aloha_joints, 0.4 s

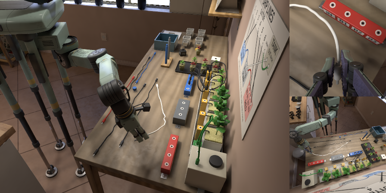R joints 43 108 96 38 96 100 -88, 624 -589 113, 37 7 -93, 17 -98 0, 10. Torso joints 591. Base. Camera 610 -1104 724, 4 78 -63, 100 -6 -1
[0.758, 1.887, 1.683, 0.665, 1.675, 1.753, -1.534, 0.09, 0.591, 0.000, 0.000, 0.000]

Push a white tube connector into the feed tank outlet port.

[0.652, 1.956, 1.845, 0.990, 2.001, 1.422, -1.475, 0.00, 0.591, 0.000, 0.000, 0.000]
